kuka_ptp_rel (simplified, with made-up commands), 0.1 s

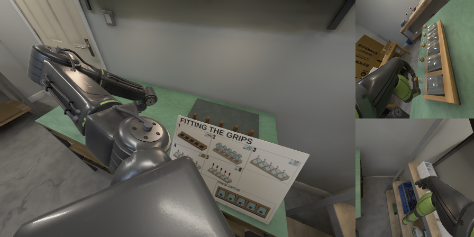R joints 123 40 -80 88 -93 97 -132, 505 -190 505, 0 0 -100, 100 0 0, 96, tips 15 -12 123, 21 106 124, 4 106 125, -13 107 122, -28 104 102. L joints 65 122 -105 117 73 -100 153, -16 576 109, -25 -10 -96, 91 -36 -20, 6, tips 18 -32 107, 18 -60 108, 6 -45 62, -10 -43 56, -22 -42 51. Torso joints 444. Base. Head 66 46. Camera 53 75 614, 28 63 -72, 91 -41 0

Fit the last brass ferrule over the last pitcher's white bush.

L: PTP_REL {A1 -0.02, A2 -0.08, A3 -0.25, A4 -0.03, A5 -0.07, A6 0.23, A7 0.13}
L: GRIP(0.0)
